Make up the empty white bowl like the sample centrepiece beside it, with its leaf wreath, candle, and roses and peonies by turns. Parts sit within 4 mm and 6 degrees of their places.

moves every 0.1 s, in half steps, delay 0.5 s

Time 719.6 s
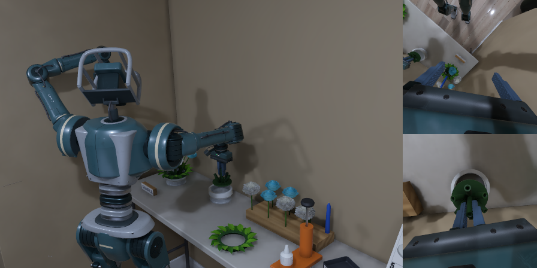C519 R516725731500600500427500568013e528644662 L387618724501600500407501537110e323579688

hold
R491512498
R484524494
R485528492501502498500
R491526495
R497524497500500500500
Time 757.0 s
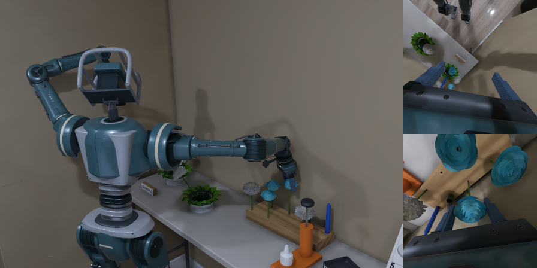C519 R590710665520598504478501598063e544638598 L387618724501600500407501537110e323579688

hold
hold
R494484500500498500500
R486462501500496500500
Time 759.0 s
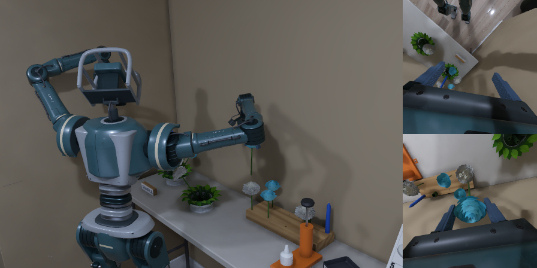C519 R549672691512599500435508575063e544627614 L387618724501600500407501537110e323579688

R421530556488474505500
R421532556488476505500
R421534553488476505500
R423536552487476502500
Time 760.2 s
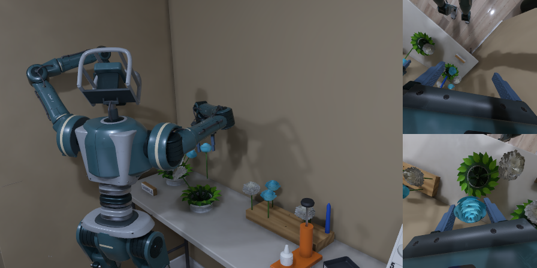C519 R496691728508596473404514523063e519630670 L387618724501600500407501537110e323579688

R485508508500496500500
R496502502
hold
hold
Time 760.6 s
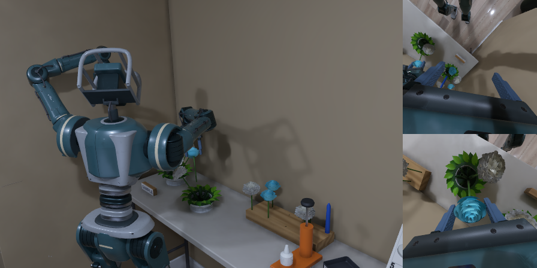C519 R481699737512594467402516508063e500636684 L387618724501600500407501537110e323579688

hold
hold
hold
R509506502
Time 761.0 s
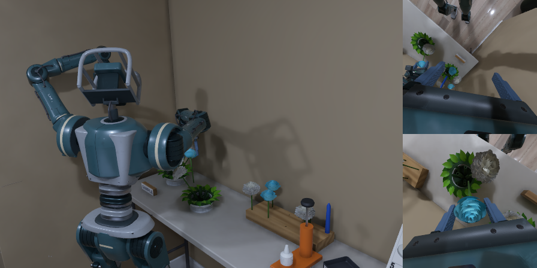C519 R478701738513593466401516505063e494638686 L387618724501600500407501537110e323579688

R517514502
R523520501
R523520501
R517516502
R511510502
R507514498
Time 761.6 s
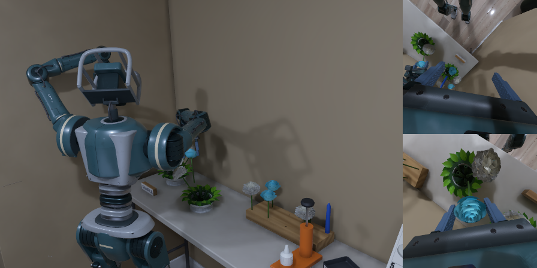C519 R479702739513593467401516505063e494638686 L387618724501600500407501537110e323579688

R505520497
R505522497
R505522494
R503524487
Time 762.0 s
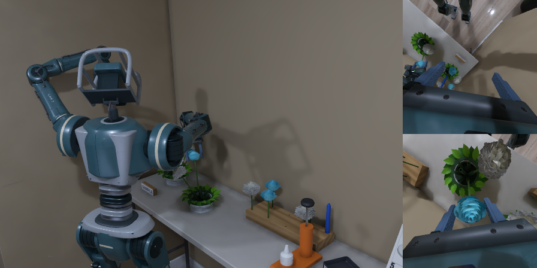C519 R483706739513593466401516505063e495640686 L387618724501600500407501537110e323579688

R502528483
R504530480
R503528481
R502518489
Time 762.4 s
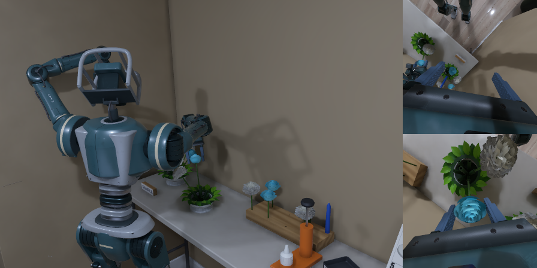C519 R485710738513593466401516505063e495642685 L387618724501600500407501537110e323579688

hold
hold
hold
R501502498500502500517
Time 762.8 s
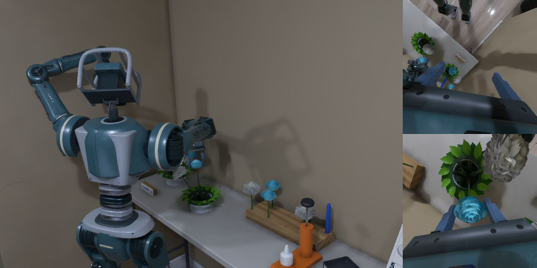C519 R485716734513593467401516505063e499645684 L387618724501600500407501537110e323579688

hold
hold
hold
R500500500
hold
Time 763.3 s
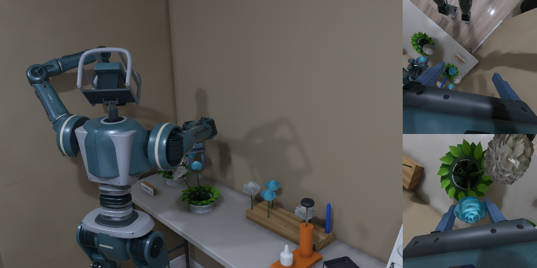C519 R485717734513593467401516506063e500645683 L387618724501600500407501537110e323579688

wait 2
R496480507
R492458515
R491440522
R494432522
R513436501503512500500
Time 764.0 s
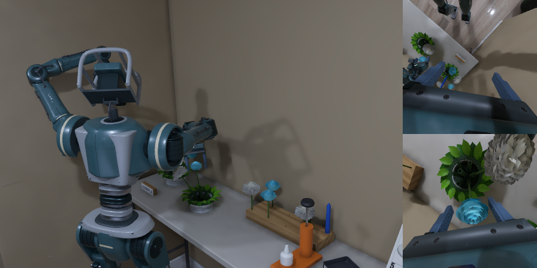C519 R486717733513593467401516506080e501645683 L387618724501600500407501537110e323579688

R535446478508526499500
R551464460510532501500
R556478451510534501500
R557488447511536499500
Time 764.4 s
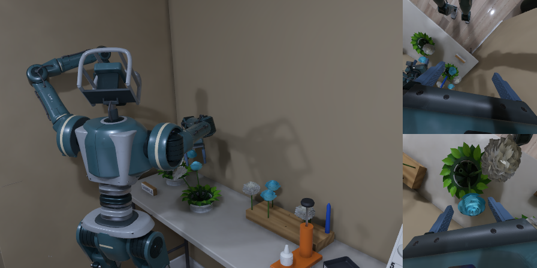C519 R484709736513593467401516506080e498642684 L387618724501600500407501537110e323579688

R559492445511536499500e578482430
R559494445510536498500
R560498444508536497514
R562500445508534497500
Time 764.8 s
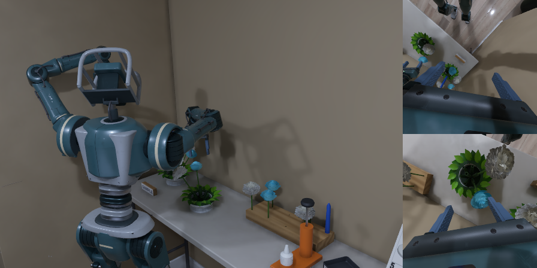C519 R492697731507595471404515526080e514634675 L387618724501600500407501537110e323579688

R563502443510534495500
R564502442510536495500
R564502442508536494500
R563504441508534494500
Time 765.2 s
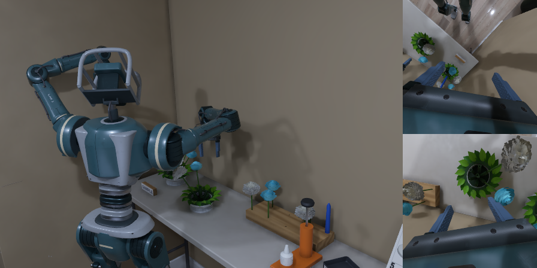C519 R504696721502597477414513549080e527631663 L387618724501600500407501537110e323579688

R563506441507534492500
R563506441507536492500e519502421
R566506440507536492500e514500424
R567508439506534490500
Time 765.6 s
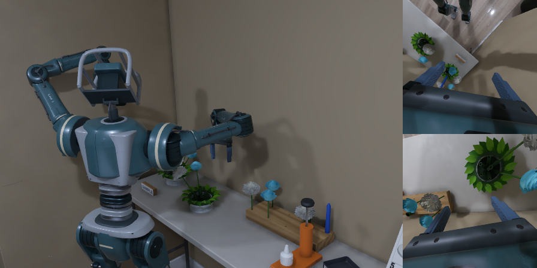C519 R517696708500599485431511571094e538631645 L387618724501600500407501537110e323579688

R565508438506534490500
R565508438505536491500
R564508436504536490500
R564510436502534489500
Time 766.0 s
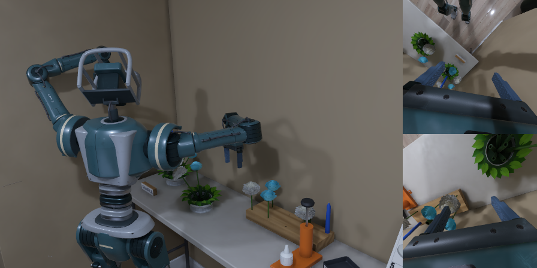C519 R531697695502600491453509588094e544632627 L387618724501600500407501537110e323579688

R564510436502534489500
R567510433502536489500
R565512432502536489500
R564512431499534489500
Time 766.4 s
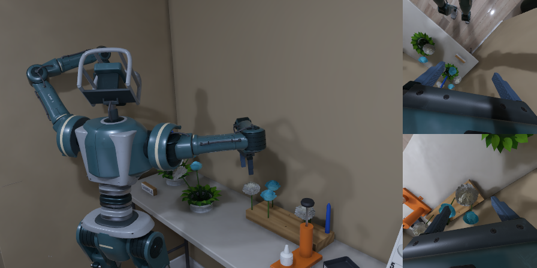C519 R548699680508600495483507598094e545635606 L387618724501600500407501537110e323579688

R564512431499534489500
R562512429499536489500
R561512428499536489500
R558514425498534487500
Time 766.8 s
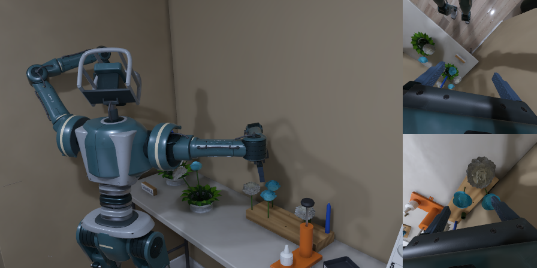C519 R560701667514599494507505600094e543637596 L387618724501600500407501537110e323579688

R556514424496534489500
R548512427495532490500
R541510435497528492500e489508482
R528508453498520493500e492510488
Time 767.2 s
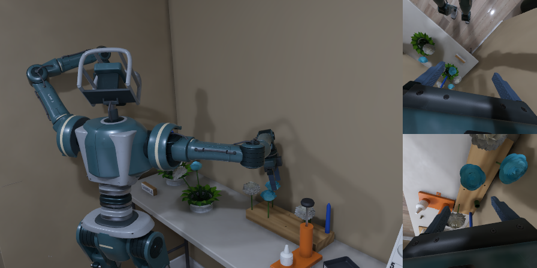C519 R574703651520597489534503594094e541639586 L387618724501600500407501537110e323579688

R519504469497514495500
R510502482
R504502490498502499500
hold
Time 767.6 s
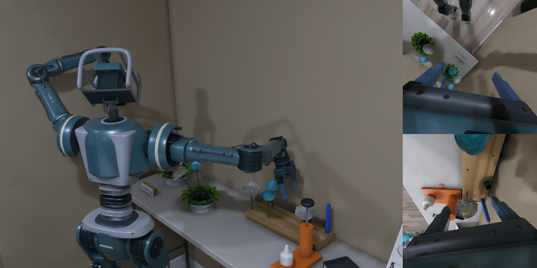C519 R586706635524595481557502582094e538640580 L387618724501600500407501537110e323579688

hold
hold
R507514495500502500500
R514528491
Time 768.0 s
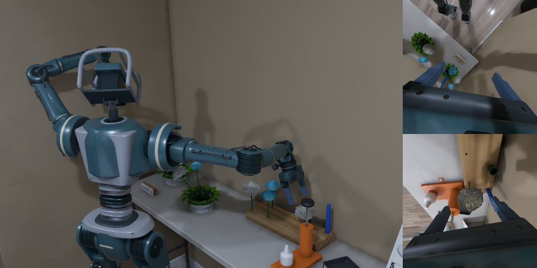C519 R591708627525594477566501575094e537641578 L387618724501600500407501537110e323579688

R518534486
R516536485
R516536485
R516536485
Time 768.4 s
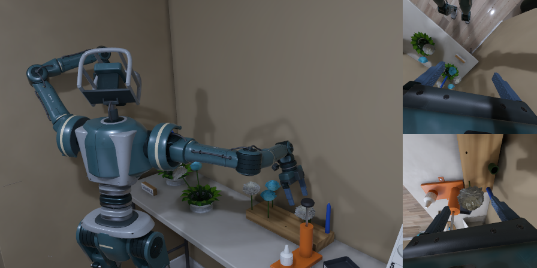C519 R591708627525594477566500575094e537641578 L387618724501600500407501537110e323579688

R515532486
R512526489
R507514495
hold
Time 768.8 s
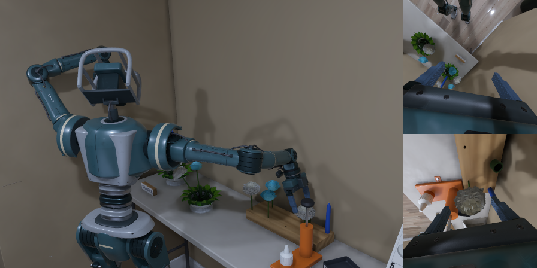C519 R595716623525594476567501574094e537641579 L387618724501600500407501537110e323579688

hold
R500500500501500498497
R500500500501500498496
hold
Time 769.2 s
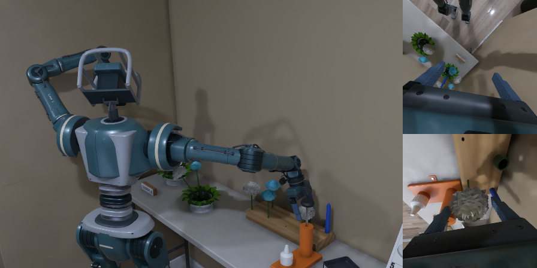C519 R598722621525594477567501574094e539641582 L387618724501600500407501537110e323579688

R500500500500500500497
hold
R500500500500500500497
hold
R500500500500500500497
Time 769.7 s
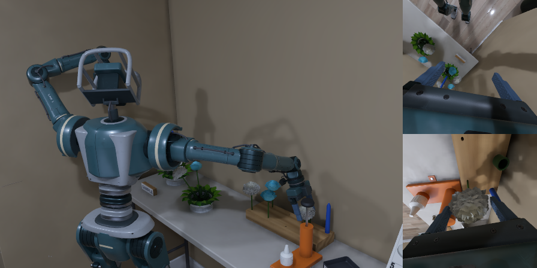C519 R598722621526594477567500574090e538641581 L387618724501600500407501537110e323579688

hold
R500500500500500500497
hold
hold
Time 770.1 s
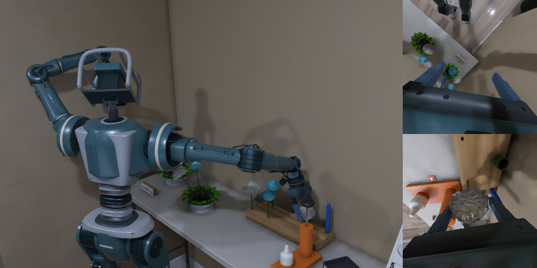C519 R598722621526594477567500574084e538641581 L387618724501600500407501537110e323579688

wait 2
R500482500
R500462500
R498448499
R498442499
R492442503499498502500
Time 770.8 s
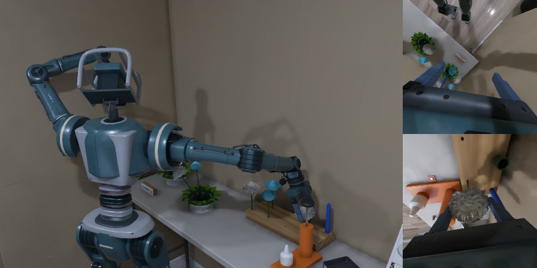C519 R598722621526594477567500574081e538641581 L387618724501600500407501537110e323579688

R483446507500496503500
R477462511500492503500e491508486
R477480511499492504500e495510493
R485492508500496503500
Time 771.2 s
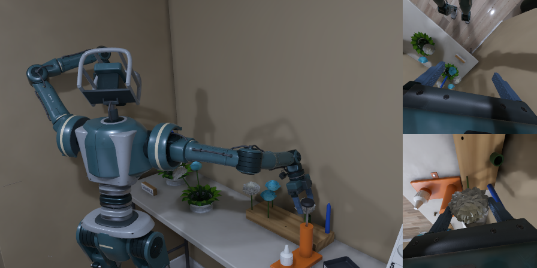C519 R598713621526594477567500574081e537641579 L387618724501600500407501537110e323579688

hold
hold
R500500500
R497498503
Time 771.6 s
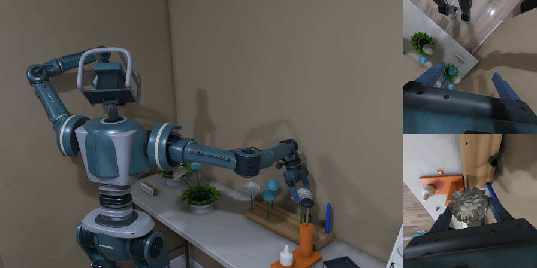C519 R594703622525594478564501577081e535641575 L387618724501600500407501537110e323579688

R484492510502494504500
R464486519502488507500
R441482534502482510500
R424482547502476513500
R415482561504472514500
